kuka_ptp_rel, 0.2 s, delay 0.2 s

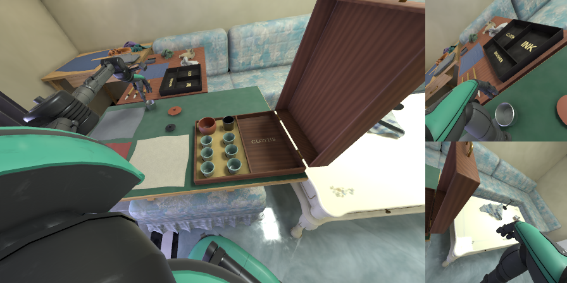R joints 92 63 -37 125 -101 109 -129, 438 -235 1114, 0 0 -100, 100 0 0, 96, tips 15 -12 123, 21 106 124, 4 106 125, -13 107 122, -28 104 102. L joints 64 73 -41 41 73 -54 0, 496 769 851, 0 0 -100, -79 -61 0, 80, tips 15 1 124, 24 -94 126, 6 -94 126, -10 -40 66, -22 -40 59. Torso joints 184. Base. Head 35 40. Camera 155 49 1225, 49 44 -75, 56 -82 -11

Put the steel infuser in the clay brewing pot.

R: PTP_REL {A1 -0.01, A2 0.08, A3 0.07, A4 0.07, A5 0.07, A6 -0.01, A7 0.01}
L: PTP_REL {A1 1.69, A2 -2.82, A3 0.39, A4 -5.47, A5 -0.36, A6 1.40, A7 -3.69}
L: GRIP(74.8)
L: SET_thumb({thumb_x 0.1, thumb_y -0.3, thumb_z -0.8})
L: SET_index({index_x 0.8, index_y 0.8, index_z -0.5})
L: SET_middle({middle_x 0.0, middle_y 0.2, middle_z -1.0})
L: SET_ring({ring_x -1.0, ring_y 0.0, ring_z 1.0})
L: SET_little({little_x 0.2, little_y 0.0, little_z 0.9})
